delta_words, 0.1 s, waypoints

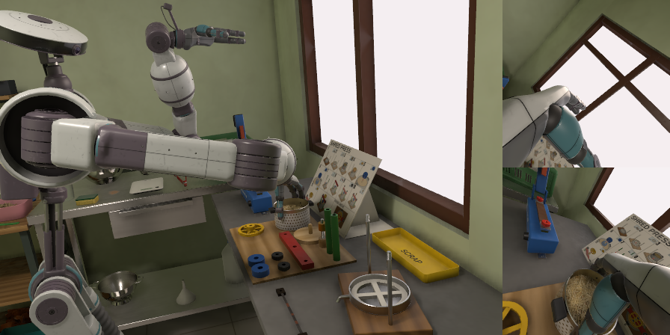R 83 553 1424, 1 100 1, 53 -1 85, 119, tips 22 -9 151, 30 137 147, 5 138 150. L -54 -89 1430, 92 17 -36, -36 -3 -93, 119, tips 21 14 152, 30 -130 154, 6 -130 154. Base. Camera 631, -3 26 97, 99 11 0

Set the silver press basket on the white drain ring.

R left 1 up 10 near 1 tipaway 0 close 8t500534503i500479506m500484502 L right 0i500500500m500500500 B499500500
